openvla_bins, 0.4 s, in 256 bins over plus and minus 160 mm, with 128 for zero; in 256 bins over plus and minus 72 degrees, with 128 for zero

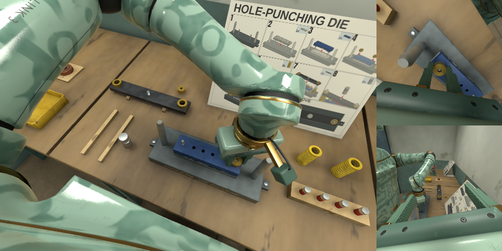R 383 -94 181, -91 -28 30, 35 -91 23, 110. L 112 81 422, 0 55 83, -99 13 -9, 27. Base. Camera 1331, 0 -55 -84

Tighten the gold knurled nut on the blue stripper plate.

128 128 128 128 128 128 255 128 128 128 128 162 179 36 128 128 128
